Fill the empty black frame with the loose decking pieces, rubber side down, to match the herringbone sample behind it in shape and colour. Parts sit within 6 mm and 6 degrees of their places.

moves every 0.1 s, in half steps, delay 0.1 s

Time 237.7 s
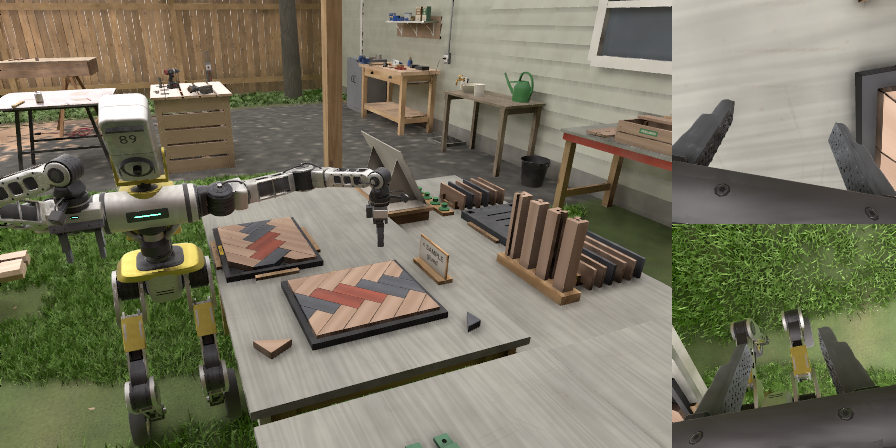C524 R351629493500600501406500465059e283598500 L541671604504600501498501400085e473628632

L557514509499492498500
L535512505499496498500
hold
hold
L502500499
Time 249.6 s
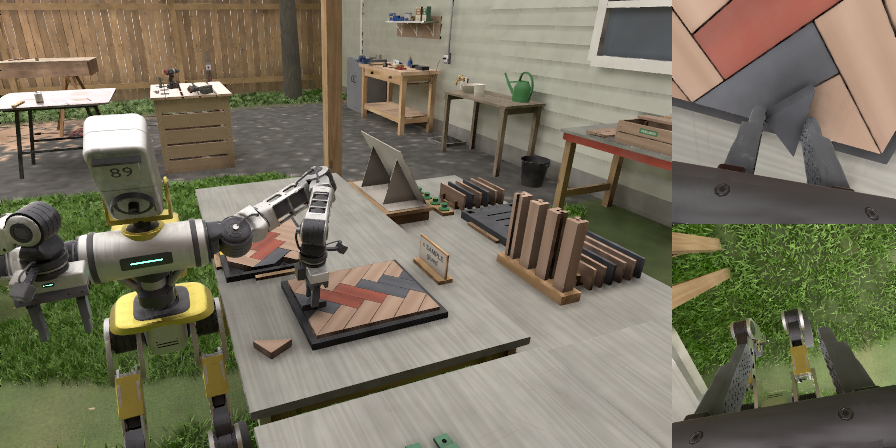C524 R375629429500600501406500465059e307598435 L480670517495599514534515407033e484610581

B433500501
B433500501
B434500501
B436500501
B439500500
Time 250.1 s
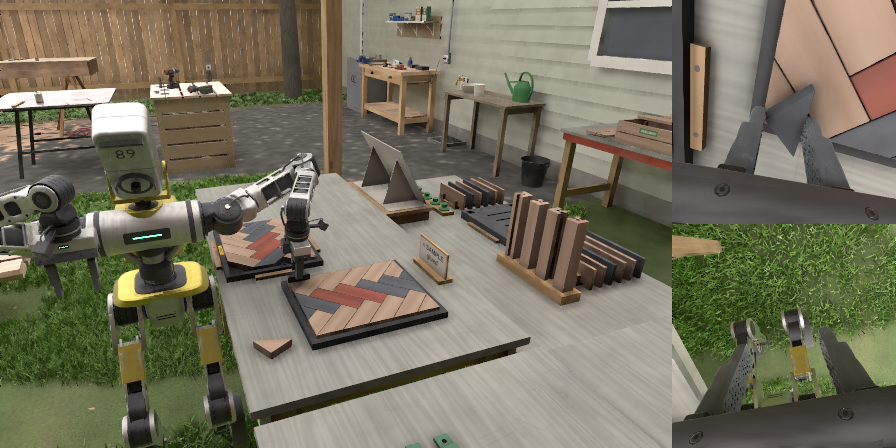C524 R362629463500600501406500465059e294598469 L468670552495599514534515407033e471610616

B444500500
B450500501
B456500501
B464500500
B472500500
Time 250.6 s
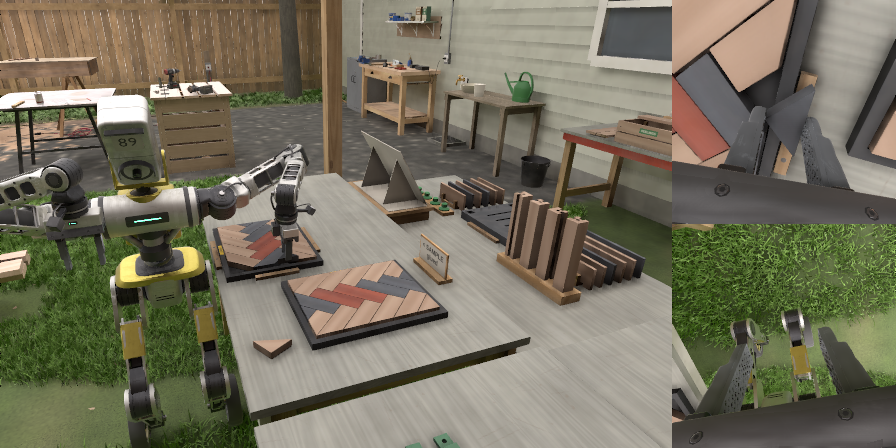C524 R353629489500600501406500465059e285598494 L458670578495599514534515407033e462610641

B481500500
B490500500
hold
hold
hold
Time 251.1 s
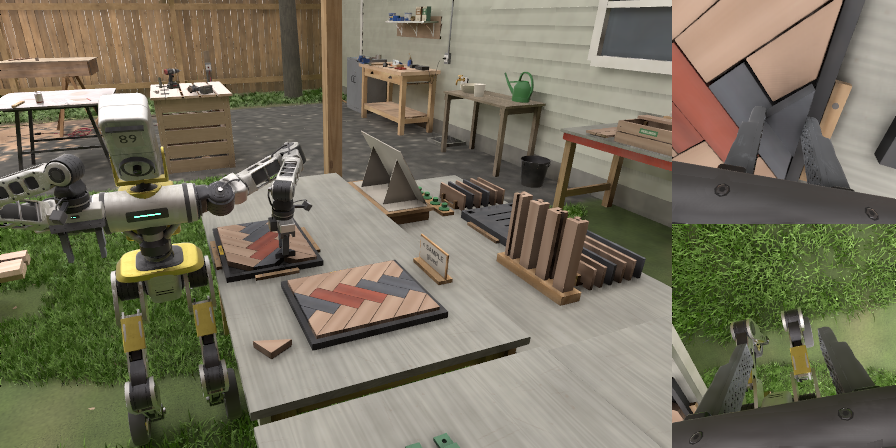C524 R351629493500600501406500465059e283598499 L457670582495599514534515407033e460610646

hold
hold
L499504496
L500510494
L501524496
L500534500
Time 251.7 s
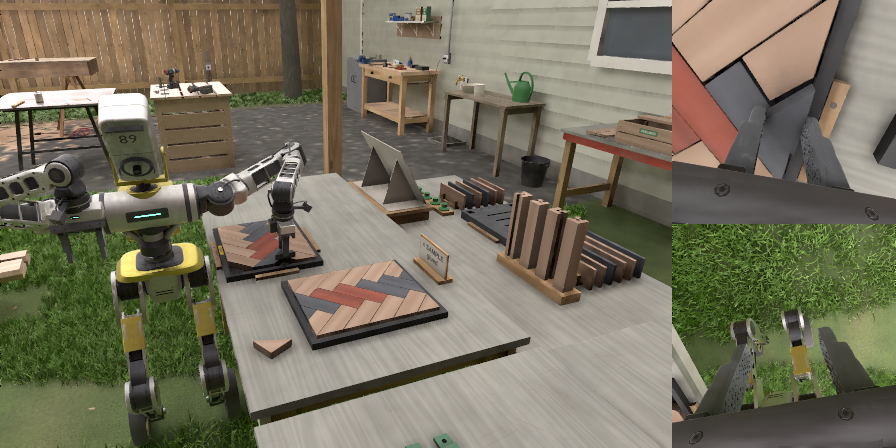C524 R351629493500600501406500465059e283598499 L457672581495599514534515407033e461610645

L499532502
L499522502
L499512502
hold
hold
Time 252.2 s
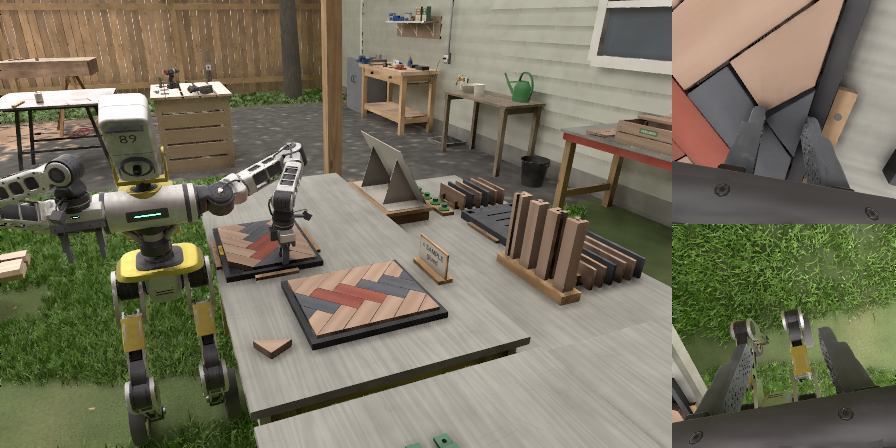C524 R351629493500600501406500465059e283598499 L456678582495599514534515407033e461610645

hold
hold
hold
L501498498
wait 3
L500502500500500500510
hold
